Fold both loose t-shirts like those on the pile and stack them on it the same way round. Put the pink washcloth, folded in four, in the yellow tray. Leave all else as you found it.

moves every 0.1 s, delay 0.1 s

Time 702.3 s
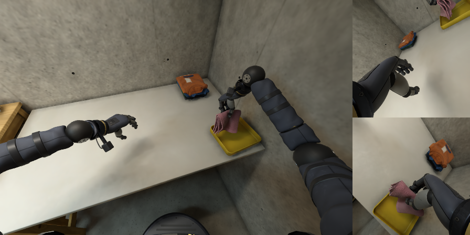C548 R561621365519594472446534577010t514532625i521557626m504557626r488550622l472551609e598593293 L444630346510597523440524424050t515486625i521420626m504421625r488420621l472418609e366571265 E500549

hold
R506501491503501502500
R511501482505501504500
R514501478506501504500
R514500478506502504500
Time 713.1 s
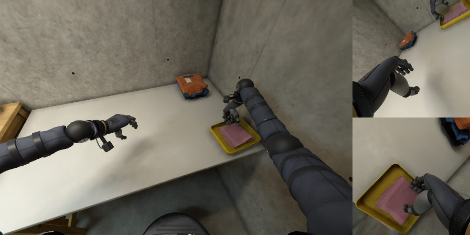C548 R577647372528582451459557572050t515514624i521579625m504579625r487580622l472582609e582594302 L444630346510597523440524424050t515486625i521420626m504421625r488420621l472418609e366571265 E500549

R497493505507499504500
hold
R499499501501500501500
hold
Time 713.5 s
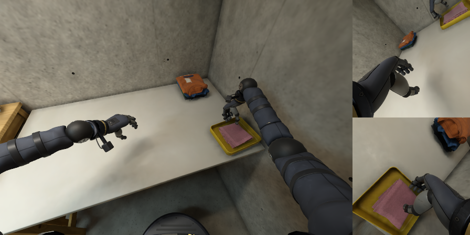C548 R577645374525586456457550575050t515514624i521579625m504579625r487580622l472582609e583596300 L444630346510597523440524424050t515486625i521420626m504421625r488420621l472418609e366571266 E500549

hold
R497486500504499502500t500496500i500504500m500504500r500504500l500504500
R494472501507498504500t500488500i500513500m500513500r500512500l500512499
R491467500508498505500t500480500i500520500m500521500r500520500l500517496
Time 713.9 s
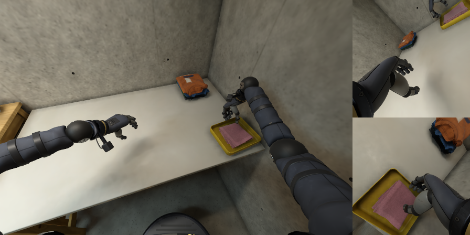C548 R575639374523589461454545577059t514510624i521584625m504584625r487585622l472588609e586596298 L444630346510597523440524424050t515486625i521420626m504421625r488420621l472418609e366571265 E500549

R488470499507498505500t501480500i500519500m500521500r500520500l500516494
R485473499507498505500m500513500
R483475499508498505500i500505500
R479476497508498505500
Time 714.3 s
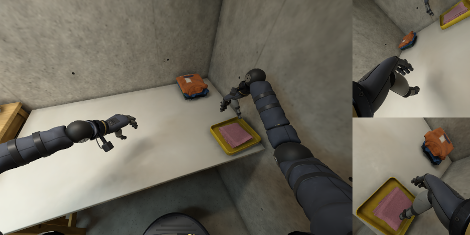C548 R569627375517595473449532580096t515490624i522604625m504604625r487604622l472602603e588598296 L444630346510597523440524424050t515486625i521420626m504421625r488420621l472418609e366571265 E500549

R475477496507498505500
R471478495507498505500
R469481494507498505500
R469483493507498506500
